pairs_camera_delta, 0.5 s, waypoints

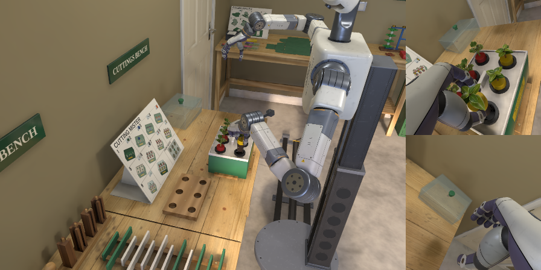R 159 -410 1731, -2 84 54, -96 -16 21, 65, tips 15 7 125, 21 87 125, 4 87 125, -12 88 122, -27 88 109. L 169 19 1433, 11 71 70, 50 57 -66, 28, tips 15 -23 125, 24 -66 126, 6 -67 125, -10 -42 56, -22 -41 51. Base. Camera 1771, 2 -84 -54

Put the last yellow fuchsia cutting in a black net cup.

R: position x=+0 y=-1 z=-1 grip=-1 thumb thumb_x=+1 thumb_y=-1 thumb_z=+0 index index_x=+0 index_y=+0 index_z=+0 middle middle_x=+0 middle_y=+0 middle_z=+0 ring ring_x=+0 ring_y=+0 ring_z=+0 little little_x=+0 little_y=+2 little_z=+0 | L: position x=-1 y=+36 z=+22 rotation rx=+0.2 ry=-0.2 rz=+0.2 grip=-15 thumb thumb_x=+1 thumb_y=-16 thumb_z=-3 index index_x=-1 index_y=+9 index_z=-2 middle middle_x=+0 middle_y=+7 middle_z=-2 ring ring_x=+0 ring_y=+1 ring_z=+1 little little_x=+0 little_y=+0 little_z=+0 | base forward=+0 left=-1 turn_left=+0.0
